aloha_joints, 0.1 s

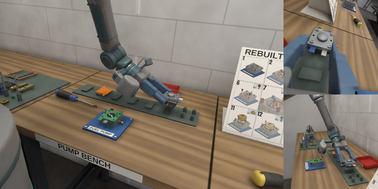R joints 8 57 101 -83 61 -27, 553 -291 65, -5 -87 -50, -100 3 3, 55. Torso joints 291. Base. Camera -52 -417 372, 85 30 -43, 36 -93 7
[0.141, 0.996, 1.770, -1.446, 1.060, -0.466, 0.62, 0.291, 0.000, 0.000, 0.000]

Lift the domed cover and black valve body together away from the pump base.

[0.145, 1.016, 1.766, -1.465, 1.052, -0.441, 0.51, 0.291, 0.000, 0.000, 0.000]
